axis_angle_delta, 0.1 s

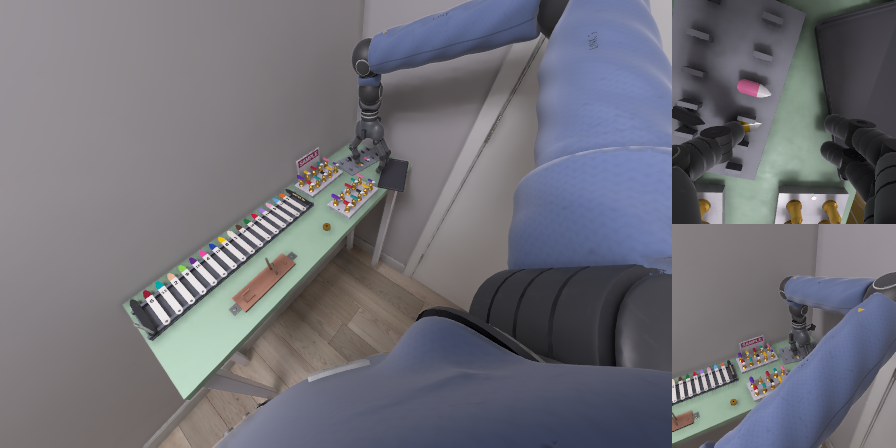R 770 -480 33, -9 -5 -99, -86 -50 10, 81, tips 0 -52 177, 15 51 178, -15 51 178. Base. Camera 126 -39 572, 58 -27 -77, -42 -91 0

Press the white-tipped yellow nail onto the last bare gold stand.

position: -0.5 -0.2 -0.1; rotation: 0.22 0.84 0.49 0.2; gripper: 8.1; thumb: 0.0 0.1 0.0; index: 0.0 0.0 0.0; middle: 0.0 0.0 0.0
base: 0.0 0.0 0.0
